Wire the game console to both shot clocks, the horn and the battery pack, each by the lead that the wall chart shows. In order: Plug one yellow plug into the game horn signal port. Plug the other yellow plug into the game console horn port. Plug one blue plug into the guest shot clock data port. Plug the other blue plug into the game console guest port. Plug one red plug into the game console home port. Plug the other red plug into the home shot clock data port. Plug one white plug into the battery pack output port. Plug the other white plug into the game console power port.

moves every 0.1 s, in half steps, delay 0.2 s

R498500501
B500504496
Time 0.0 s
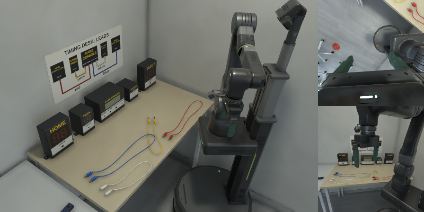C537 R575690468500600500496500600110e598611556

B500514486
B501527472
B503539460
B504549449
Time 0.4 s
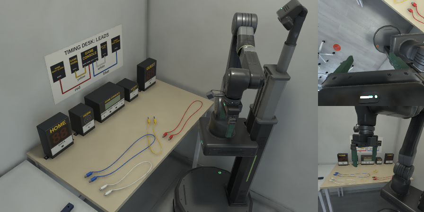C537 R573690466500600500499500600110e598611554

B504556442
B504560437
R500500500 B505561436
B505560438
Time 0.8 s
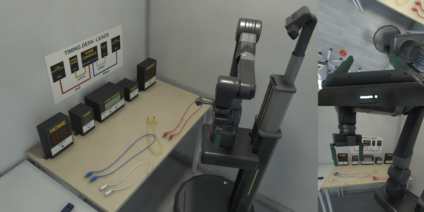C537 R559690451500600500515500599110e597611535

B504554444
B503546452
B502535463
B501523476
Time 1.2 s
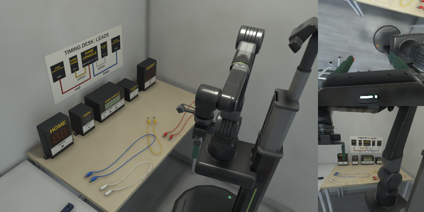C537 R540690436500600500533500594110e593611512

B501510489
hold
hold
hold
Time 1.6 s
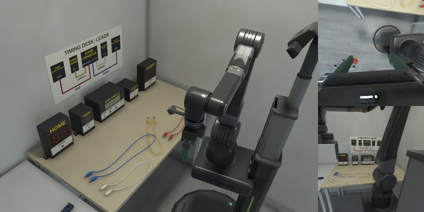C537 R533690433500600500539500592110e590611503

hold
hold
hold
hold
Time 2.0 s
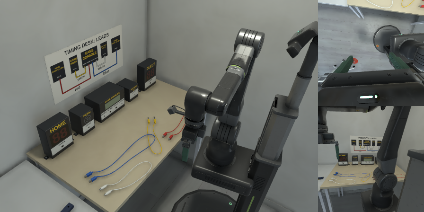C537 R533690433500600500539500592110e590611503

R501508502e500508500
R501522502e500522500
R499536503e500536500
R498546501e499542498
R500552500e498542496
R501546502e500540500
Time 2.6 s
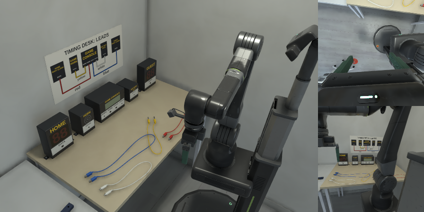C537 R533695433500600500539500592110e590615503

R499540503e500540500
R499538503e500540500
R501538502e500540500
R501536502e501540502
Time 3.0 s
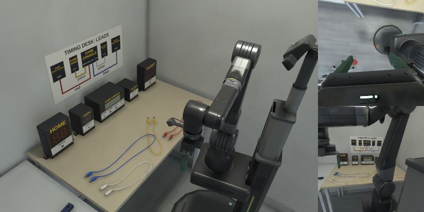C537 R533705433500600500539500592110e590624503

R501530502e501540502
R500516500e501530502
hold
hold
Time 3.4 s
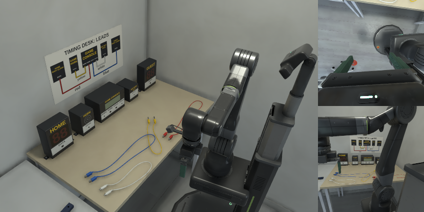C537 R533713433500600500539500592110e590633503

R499500503
hold
R499500503500500500460
R494508522500500500460
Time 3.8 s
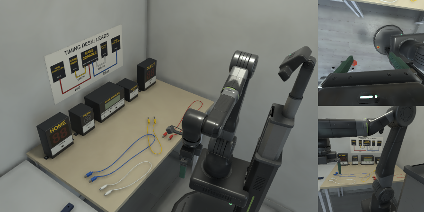C537 R533714433500600500539500592110e590634503

R487518551500502500460
R479526578501508502460
R474532596502514506460
R472534603503518507468
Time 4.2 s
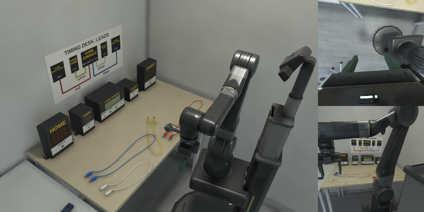C537 R531716440500600500540500592070e592635505

R472534603506520508500
R472534603507522510500
R470534604507522510500
R470534604508524508500
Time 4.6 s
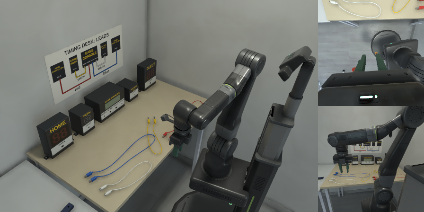C537 R525724462495600503552500585030e599636510

R470534604508524508500
R470536604508522509500
R471534606510522509500
R471534606509524507500
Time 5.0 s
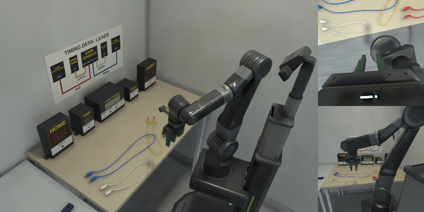C537 R519732485490599508566500575030e604636507

R470534604509524507500
R470534604509522507500
R471534606509522507500
R473534605509524507500
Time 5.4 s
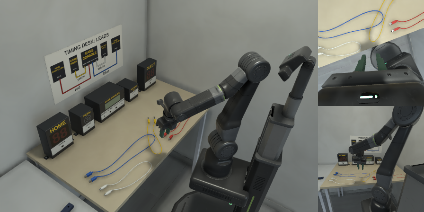C537 R512739507487598516578500562030e600635500

R473534605511524506500
R473534605511522506500
R471534606510522504500
R473536605510524504500
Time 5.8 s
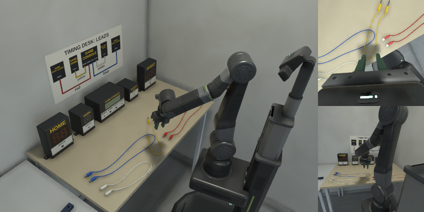C537 R506747530487596524588500548030e586634496

R472538603512524503500
R474538602512522503500
R474540602510522504500
R473542601510522504500
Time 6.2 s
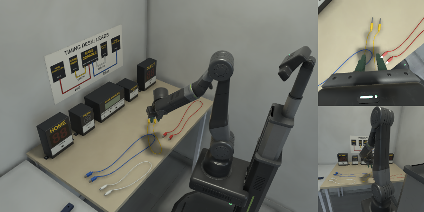C537 R501754550489594531594500534030e567636501

R473544601510520502500
R476544591510514502500
R479542578507508501500
R487528551503504501500
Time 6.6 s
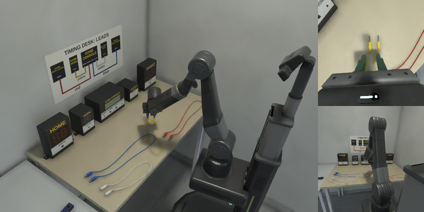C537 R495765575494592540599500517030e549642513

R494510522
hold
hold
hold
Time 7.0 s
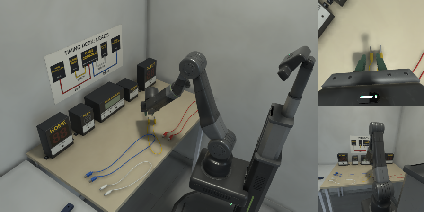C537 R492770584494591541599500514030e541647521

hold
hold
R501498497
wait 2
R501522497
R501546497
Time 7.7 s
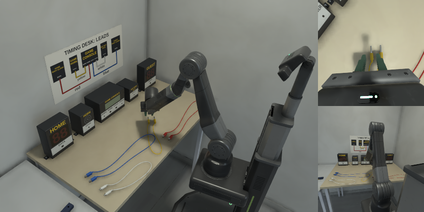C537 R492770584494591541599500514030e541647521

R502556499
R502550499
R502536499
R502520499
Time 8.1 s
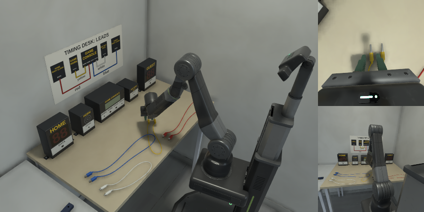C537 R492779584494591541599500514030e536651524

R504508498
hold
hold
R499498498500502500470
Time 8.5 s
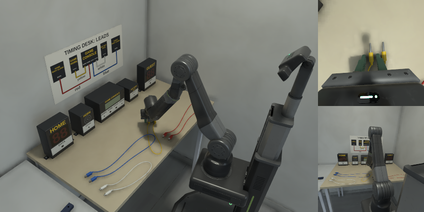C537 R492784584494591541599500514030e533653527

hold
hold
hold
hold
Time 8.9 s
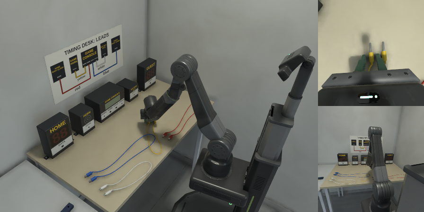C537 R492783583495591541599500513030e532654527

hold
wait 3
R497468497500498500500
R489436489500494500500
R469422474501486502500
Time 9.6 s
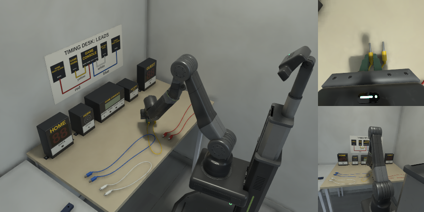C537 R492783583495591541599500513012e532654527

R447428462502476499500
R429452450502472499500
R416476440500470500500
R410494436498468501500
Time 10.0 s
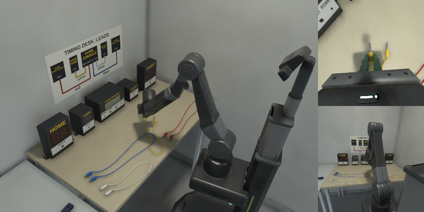C537 R485769579490591541597500524012e540647518

R410504436498468501500
R410506436500468500500
R412506436500468500500
R412506436498468501500
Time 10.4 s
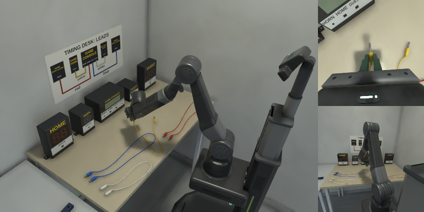C537 R469766567482591538590500543012e534649512

R412508437499468503500
R409508441499468503500
R406512449500468500500
R403518467500470500500
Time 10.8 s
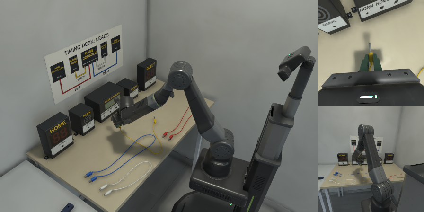C537 R448768553474591533577500564012e525653507

R405522486499474503500
R424522506499484503500
R448520522
R476510519
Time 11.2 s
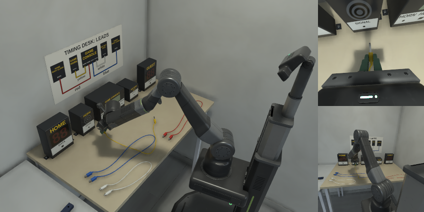C537 R427772543467591526560499580012e514663505

R494502507
R503498501500500500500
hold
hold
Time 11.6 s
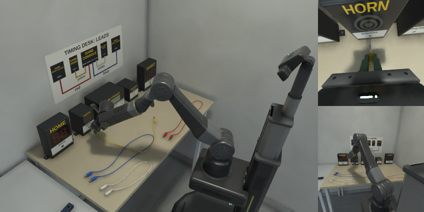C537 R417775546465591524556500583012e508668507

hold
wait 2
R503496501
hold
R503498501
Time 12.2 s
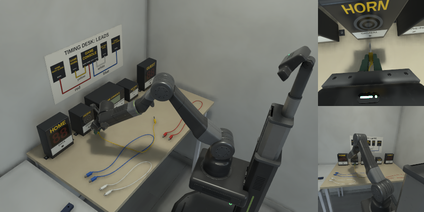C537 R418775546465591524556500583012e508668507

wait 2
R501498502
R498498505
R495498509
R493498509501500502500
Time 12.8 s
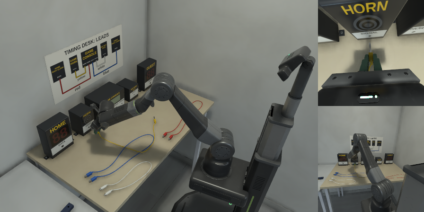C537 R418775546465591524556500583012e508668507

R492498508
R494498507
R494498507
R492498506
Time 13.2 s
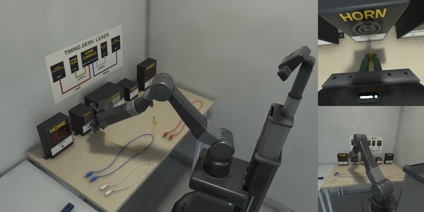C537 R416775548465590524556500583012e507669508

R492498506
R492498508
R492498508
R492498506
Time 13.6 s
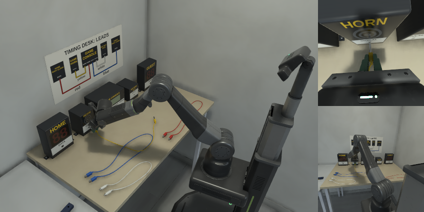C537 R414775549465590524556500583012e506670509

R494498507
R494498507
R492498508
R491498508
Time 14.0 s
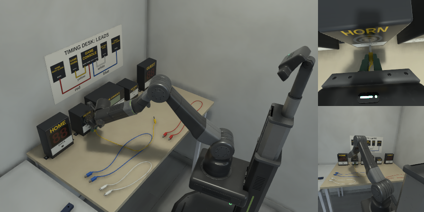C537 R412775551465590524556500583012e505672509

R491498508
R491498508
R491498508
R489498511
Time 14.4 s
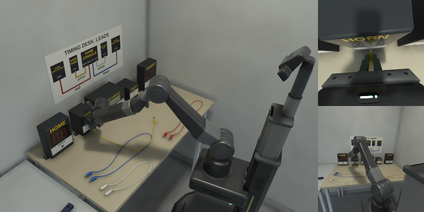C537 R410775552465591524556500583012e504673510

R486498513
R484498513
R486498513
R488498512
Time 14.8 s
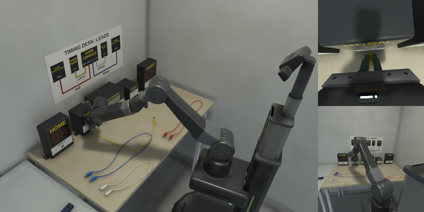C537 R409775553466591523556500583012e503675511

hold
hold
R499498503
R506498498
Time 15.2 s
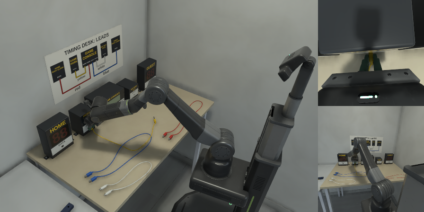C537 R407775554466591523556500583012e502676511

hold
R506498499
hold
hold
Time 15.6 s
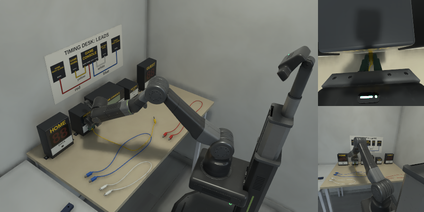C537 R407775554465590524556500583012e503675511

R502498499
hold
hold
hold
R502498499
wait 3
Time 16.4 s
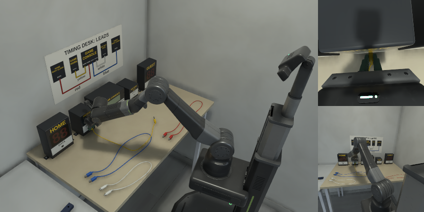C537 R407775554465590524557500582012e502675511

R502498499500500500514
R504498498
R506498499
hold
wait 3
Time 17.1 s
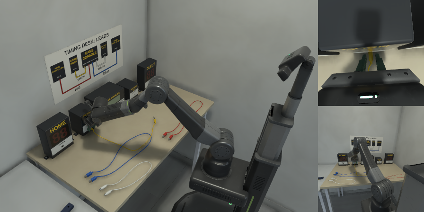C537 R408775554465590524556500583026e503675511

hold
R513472495500500500504
R527446491
R551434498500504500500
R574444510500512500500
R588464523500520500500
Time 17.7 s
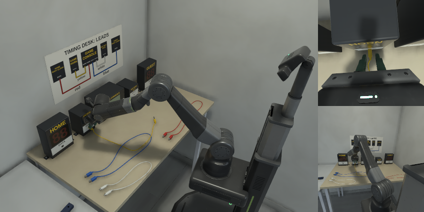C537 R412768552465590524557500582028e506671510

R596484531500526500500
R598496536500528500500
R599500538500528500500
R598504536499528498500
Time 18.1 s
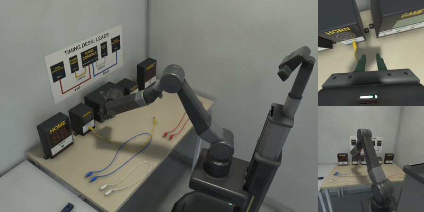C537 R431761558469590530569500572030e519659510

R598508536499528498500
R597510535500528500500
R599510534500530500500
R600510536502530499500
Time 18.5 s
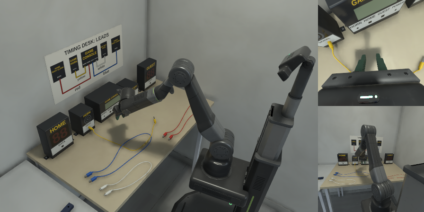C537 R452763567476591535583500556030e528652512

R598512536501528497500
R597510535499528498500
R599510534500528500500
R599510534500528500500
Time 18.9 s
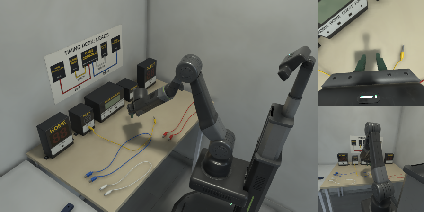C537 R474766575485591539593500536030e536648515

R597512533500526500500
R587510530500518500500
R574508525502510499500
R543504514
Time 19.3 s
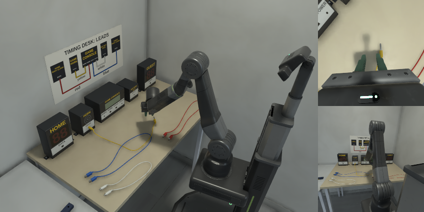C537 R495768582492591541598500517030e543646519

R514500503500502500500
hold
hold
hold
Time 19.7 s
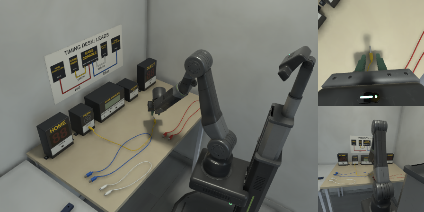C537 R502769585494591542599500514030e547645521

hold
R499498498
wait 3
R500524500500498500500
R500550500500496500500
